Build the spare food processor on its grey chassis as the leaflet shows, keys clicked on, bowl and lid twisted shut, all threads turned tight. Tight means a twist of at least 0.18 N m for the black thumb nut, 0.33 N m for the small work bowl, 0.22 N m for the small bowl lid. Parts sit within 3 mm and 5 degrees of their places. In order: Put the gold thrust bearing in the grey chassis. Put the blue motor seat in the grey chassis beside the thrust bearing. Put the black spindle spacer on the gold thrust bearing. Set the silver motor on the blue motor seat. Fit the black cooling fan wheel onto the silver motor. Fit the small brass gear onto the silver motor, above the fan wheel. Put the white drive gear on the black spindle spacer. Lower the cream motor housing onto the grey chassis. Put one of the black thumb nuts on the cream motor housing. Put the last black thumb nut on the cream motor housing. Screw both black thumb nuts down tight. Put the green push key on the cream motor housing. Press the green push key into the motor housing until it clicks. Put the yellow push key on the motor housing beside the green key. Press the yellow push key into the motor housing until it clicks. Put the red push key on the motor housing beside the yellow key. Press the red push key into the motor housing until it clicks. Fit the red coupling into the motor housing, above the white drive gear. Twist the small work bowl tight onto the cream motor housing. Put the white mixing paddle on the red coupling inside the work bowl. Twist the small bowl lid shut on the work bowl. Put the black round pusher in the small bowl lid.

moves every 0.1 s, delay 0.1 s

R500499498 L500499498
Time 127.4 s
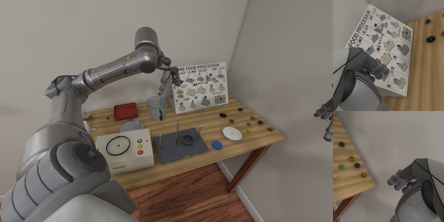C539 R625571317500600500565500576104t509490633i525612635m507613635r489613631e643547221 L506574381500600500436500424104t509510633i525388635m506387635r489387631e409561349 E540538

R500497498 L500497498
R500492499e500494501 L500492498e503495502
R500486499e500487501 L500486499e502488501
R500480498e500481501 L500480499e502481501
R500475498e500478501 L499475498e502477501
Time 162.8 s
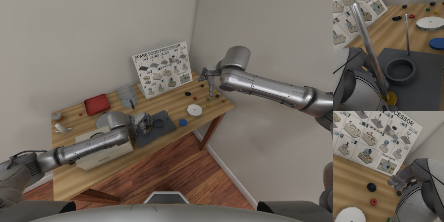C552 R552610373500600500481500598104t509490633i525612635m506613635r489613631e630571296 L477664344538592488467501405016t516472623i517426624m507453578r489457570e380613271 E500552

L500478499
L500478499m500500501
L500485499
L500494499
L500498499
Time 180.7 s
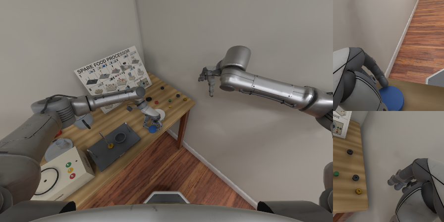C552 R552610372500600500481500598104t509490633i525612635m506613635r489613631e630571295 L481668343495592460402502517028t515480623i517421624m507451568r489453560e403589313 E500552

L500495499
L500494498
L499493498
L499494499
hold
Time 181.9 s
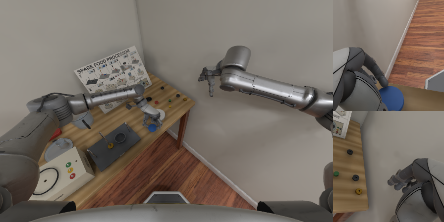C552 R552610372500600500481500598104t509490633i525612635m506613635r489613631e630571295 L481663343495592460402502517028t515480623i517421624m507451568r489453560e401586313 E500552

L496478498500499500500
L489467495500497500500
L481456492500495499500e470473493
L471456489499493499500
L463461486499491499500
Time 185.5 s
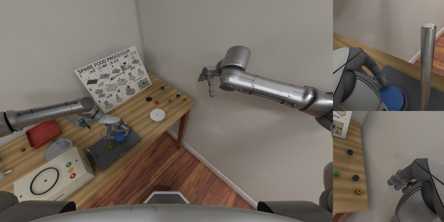C552 R552610373500600500481500598104t509490633i525612635m506613635r489613631e630571296 L437661327515591461403505476028t515480623i517421624m507451568r489453560e361575281 E500552

Lt500500501i500501500
Lt500501500i500499500
hold
Lt500502500i500499500
Lt500503501i500498500
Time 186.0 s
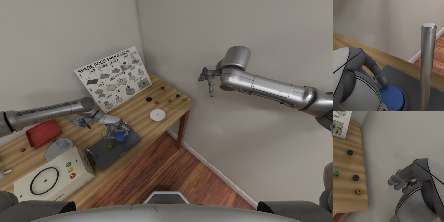C552 R552610373500600500481500598104t509490633i525612635m506613635r489613631e630571296 L437661327515591461403505476028t515480622i517420624m507451568r489453560e361575281 E500552

Lt499505503i500497500
hold
Lt499506503
Lt499507503
L499497498
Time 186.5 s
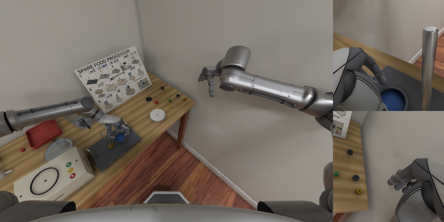C552 R552610373500600500481500598104t509490633i525612635m506613635r489613631e630571296 L437661328514591461403505476031t514481624i517417624m507451568r489453560e361574281 E500552

L499488498t499508502
L500477498
L500468499t500498498i499499501m500501505r500502504
L500468499t501495497m500501506r500503507
L501474499i499500500m500500506r500503507
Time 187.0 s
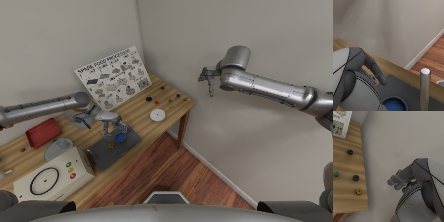C552 R552610373500600500481500598104t509490633i525612635m506613635r489613631e630571296 L437649327515591461403505476035t514485625i516416625m507452572r489455564e359567279 E500552

L501483499t501497499m500500506r500501506e499490502
L500492499m500501506r500500504
Lr500500503
hold
Lm500500501
Lt500501501i500499502m500500502
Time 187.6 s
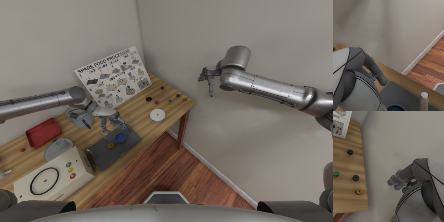C552 R552610373500600500481500598104t509490633i525612635m506613635r489613631e630571296 L437645327515591461403505476031t514482624i516417624m507453580r489457571e358564279 E500552

Lt499505505i501492507m499499513
Lt497515510i504482511m498489534
Lt496521509i505476508m499459549
Lt496521504i508482503m500444540
L501499499m502453519
Lt499506499i504498500m502471503
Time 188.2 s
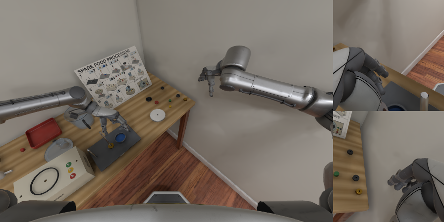C552 R552610373500600500481500598104t509490633i525612635m506613635r489613631e630571296 L437645327515591461403505476092t509506634i523389635m506407635r489457571e358564279 E500552

Lm501487500
hold
L499491500500499500500t500497501i500501500m500507500
L497477501500498500500t501493501i500504500m500511500
L490467506500495501500t502490501i500507500m500511500
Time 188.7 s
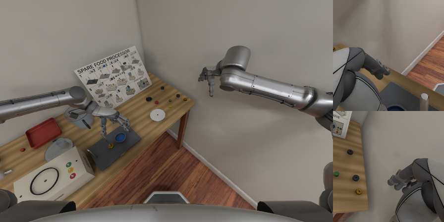C552 R552610373500600500481500598104t509490633i525612635m506613635r489613631e630571296 L436642327515591461403505475099t509508634i525393636m507393636r489457571e357562278 E500552

L479463512500491501500i501505499m500509500
L470468518500487501500m500509500
L465477522500484501500t501496499i500504499m500510500
L462486524500483501500t501493499i500507499m500511499e496484492
L461491524500483501500t501492500i500509500m500511500e497488493
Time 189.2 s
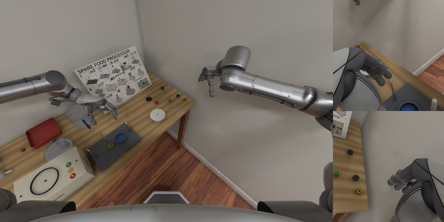C552 R552610373500600500481500598104t509490633i525612635m506613635r489613631e630571296 L423627337521591465411504455075t511497634i526402636m507409636r489457571e353550272 E500552

L462494524500483501500t501491500i500510500m500511500
L462496523500482502500t502490500i500511500m500505500
L462496523500483502500t502491500i500511500m500505500
L462495523501483502500t502491500i500506500
L462496524501482502500t501496500i500505500
